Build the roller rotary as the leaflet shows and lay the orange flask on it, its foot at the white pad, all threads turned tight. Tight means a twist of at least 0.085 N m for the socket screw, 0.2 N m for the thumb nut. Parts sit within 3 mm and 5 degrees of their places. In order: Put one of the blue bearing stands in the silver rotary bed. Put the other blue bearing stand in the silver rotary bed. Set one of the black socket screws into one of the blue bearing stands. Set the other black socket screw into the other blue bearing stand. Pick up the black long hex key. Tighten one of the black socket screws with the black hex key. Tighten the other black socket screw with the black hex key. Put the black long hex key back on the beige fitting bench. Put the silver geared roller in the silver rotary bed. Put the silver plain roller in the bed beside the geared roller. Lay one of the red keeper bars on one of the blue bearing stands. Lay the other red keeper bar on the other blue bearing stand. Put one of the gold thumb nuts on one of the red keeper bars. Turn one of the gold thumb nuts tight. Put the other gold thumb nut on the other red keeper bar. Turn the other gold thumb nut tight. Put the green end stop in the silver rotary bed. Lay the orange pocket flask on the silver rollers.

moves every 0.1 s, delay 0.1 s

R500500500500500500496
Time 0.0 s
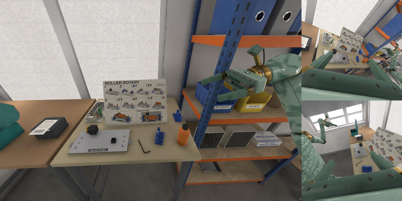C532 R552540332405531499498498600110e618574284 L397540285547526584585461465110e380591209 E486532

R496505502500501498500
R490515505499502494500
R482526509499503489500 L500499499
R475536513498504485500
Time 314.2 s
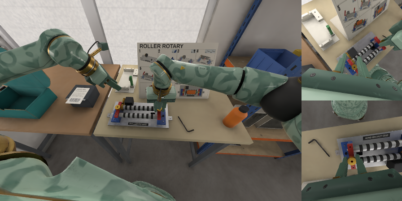C549 R510603321499600499400499496024e573540284 L466580338541587528557499418032e378543292 E520549

hold
R501503498
R500503498
hold
R499503498
hold
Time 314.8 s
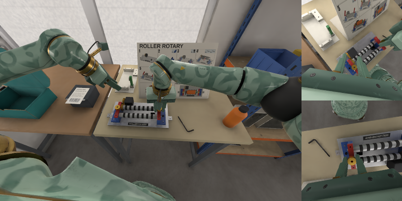C549 R510603321499600500400499496024e573540284 L466580338541587528557499418032e378543292 E520549

hold
R499503499
hold
R500503499
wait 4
R500504499
hold
R501503499
R500503498
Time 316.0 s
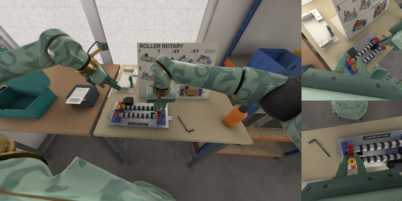C549 R510603321499600500400499496024e572540284 L466580338541587528557499418032e378543292 E520549

hold
R499503499
hold
R499502500
R500503500
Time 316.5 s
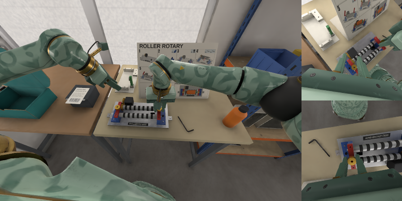C549 R510603321499600500400499496024e572540284 L466580338541587528557499418032e378543292 E520549

hold
R501502501
R502503500
hold
hold
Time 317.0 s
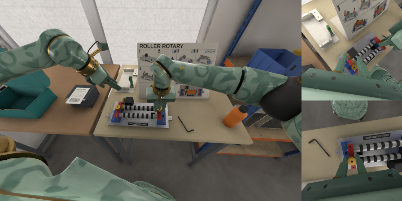C549 R510603321499600500400499496024e573540284 L466580338541587528557499418032e378543292 E520549

R500500499
R500501499500500500500
R500502499
R500503499
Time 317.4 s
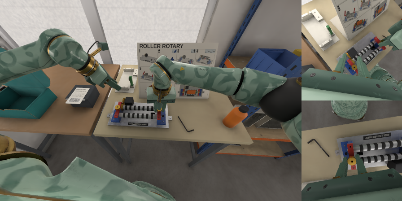C549 R510604321499600500400499496024e573540284 L466580338541587528557499418032e378543292 E520549

R500504499500499501500
hold
R500503499499500500500
hold
hold
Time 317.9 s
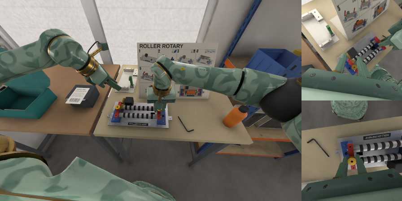C549 R510604322498600499400498496024e573541284 L466580338541587528557499418032e378543292 E520549

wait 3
R500502498
hold
R499502499
hold
R499503500
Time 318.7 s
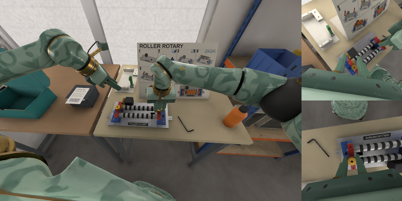C549 R510604321498600499400498496024e572540284 L466580338541587528557499418032e378543292 E520549

hold
R500503500
R501502500
hold
R501503500
R502503499
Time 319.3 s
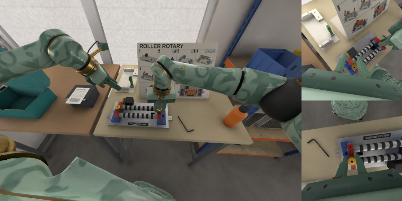C549 R510604322498600499400498496024e573540284 L466580338541587528557499418032e378543292 E520549

hold
R501502498
R501503497
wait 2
R500502496
R499502496
R499503497
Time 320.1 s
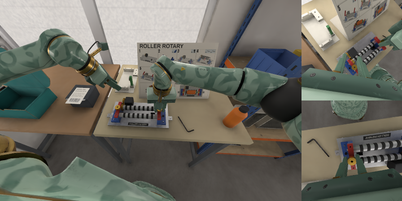C549 R510604321498600500400498496024e573540284 L466580338541587528557499418032e378543291 E520549

R498503497
R497503497
R497502497
R497502498
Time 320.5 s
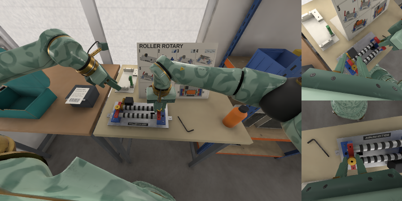C549 R510604321498600500400498496024e572540284 L466580338541587528557499418032e378543292 E520549

R497502499
R497502500
hold
R497503501
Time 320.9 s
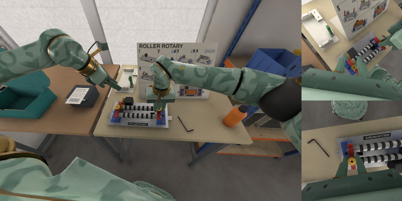C549 R510604322499600499400499496024e572540284 L466580338541587528557499418032e378543292 E520549

R498503502
R499502502
R499500500500500500500
hold
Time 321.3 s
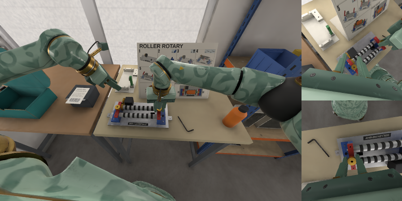C549 R510604322499600499400499496024e572540284 L466580338541587528557499418032e378543292 E520549

hold
hold
hold
R498500501501523499500
R497501501502546499500
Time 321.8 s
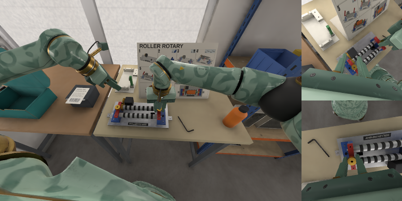C549 R510604322499600499400499501024e572540284 L466580338541587528557499418032e378543292 E520549

R497501501502554499500
R497501501501555500500e497514500
R497501502501555501500
R497501502501555501500
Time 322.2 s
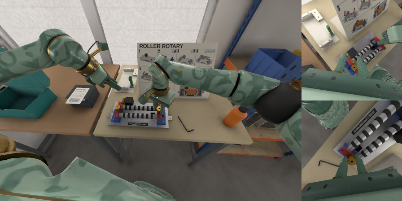C549 R510604322501600500424501565024e571544284 L466580338541587528557499418032e378543292 E520549

R497501503502554501500
R497501503502554501500e497515498
R497501503502555501500
R498501503502555501500
